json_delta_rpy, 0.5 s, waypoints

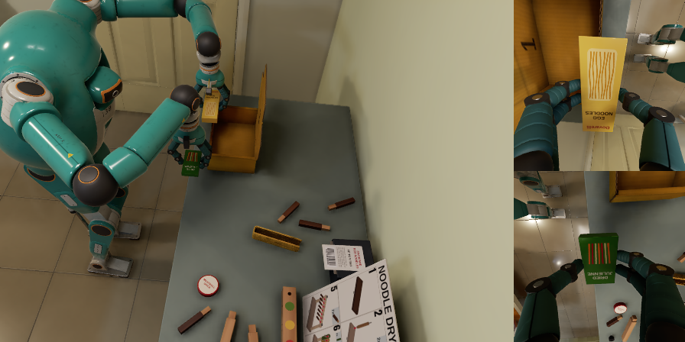R 439 -211 1002, 5 -1 -100, 100 2 5, 44, tips 0 -30 145, 12 30 146, -12 30 147. L 465 58 982, 5 1 -100, -100 -2 -5, 46, tips 0 32 145, 12 -31 146, -12 -31 146. Base. Camera 580 -1001 1956, 4 63 -77, 99 5 10

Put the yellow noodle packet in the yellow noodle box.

{"right": {"position": {"x": 58.4, "y": 0.2, "z": 0.3}, "rotation": {"roll": 0.2, "pitch": -2.2, "yaw": 0.1}, "grip": 0.23, "thumb": {"thumb_x": 0.0, "thumb_y": 8.4, "thumb_z": -1.7}, "index": {"index_x": 0.0, "index_y": -7.2, "index_z": -0.7}, "middle": {"middle_x": 0.0, "middle_y": -6.2, "middle_z": -1.1}}, "left": {"position": {"x": 67.5, "y": -57.6, "z": -8.6}, "rotation": {"roll": 0.1, "pitch": -2.3, "yaw": 0.0}, "grip": 0.25, "thumb": {"thumb_x": 0.0, "thumb_y": -9.0, "thumb_z": -2.0}, "index": {"index_x": 0.0, "index_y": 7.5, "index_z": -1.8}, "middle": {"middle_x": 0.0, "middle_y": 7.5, "middle_z": -1.7}}, "base": {"forward": 0.0, "left": -0.1, "turn_left": 0.0}}
